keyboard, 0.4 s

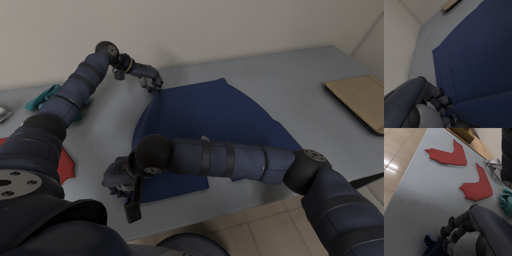R -176 491 165, 0 100 0, -99 0 10, 0, tips 15 48 121, 26 53 125, 3 55 125, -12 49 122, -27 51 109. L -160 496 583, 8 100 3, -94 9 -34, 0, tips 17 -43 122, 21 -59 125, 4 -57 125, -13 -53 122, -27 -54 109. Base. Head 22 52. Camera 1327, 0 79 62, 100 0 0

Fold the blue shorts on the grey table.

R> d4 r22 w3 L> d4 r18 q1 x1 index 0 1 0 middle 0 1 0 ring 0 1 0 little 0 1 0
